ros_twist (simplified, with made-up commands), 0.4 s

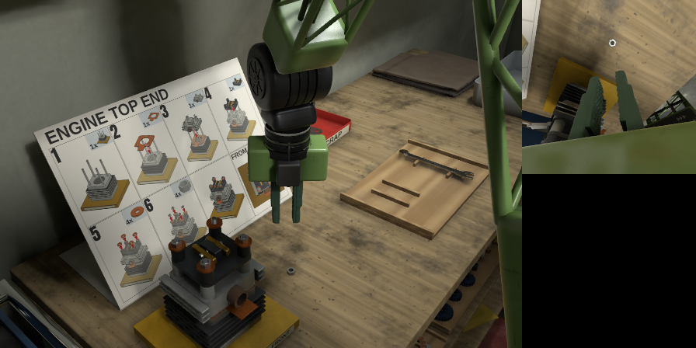R 618 -27 124, 0 0 -100, -43 -90 0, 19. Base. Camera 66 285 614, 76 -37 -54, -44 -90 -1

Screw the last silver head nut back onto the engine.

twist: {linear: {x: 0.019, y: -0.037, z: -0.192}, angular: {x: 0.01, y: 0.00, z: 1.11}}
gripper: {position: 0.019}
cmd_vel: {linear: {x: 0.000, y: 0.000}, angular: {z: 0.000}}
